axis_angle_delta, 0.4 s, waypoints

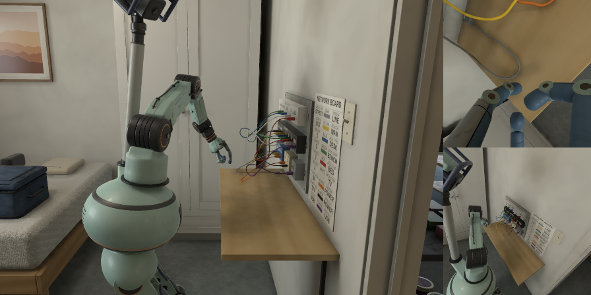R 433 501 860, 56 -16 -81, -78 23 -59, 10, tips 0 0 146, 16 10 108, -17 10 108. Base. Camera -119 -1138 1344, 29 93 -23, 96 -30 1

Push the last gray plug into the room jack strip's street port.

position: 5.6 -1.5 -3.1; rotation: 0.63 -0.77 0.00 0.5; gripper: 1.0; index: 0.0 0.0 0.0; middle: 0.0 0.0 0.1
base: 0.0 0.0 0.0
